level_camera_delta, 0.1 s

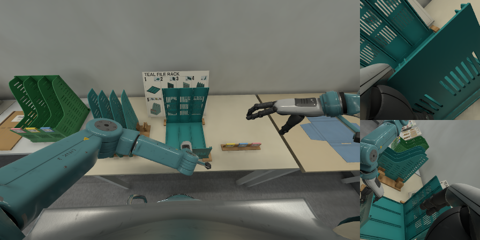R 298 341 240, -15 98 10, -88 -18 45, 96, tips 15 -12 123, 21 106 124, 4 106 125. L 35 627 240, 0 100 -1, 5 -1 -100, 0, tips 16 -39 125, 22 -52 126, 4 -52 126. Base. Camera 681, 0 80 60, 100 0 0

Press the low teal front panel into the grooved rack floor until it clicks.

R500500500 L500500500500500500500t500501500i501499500m500499500 B500500500
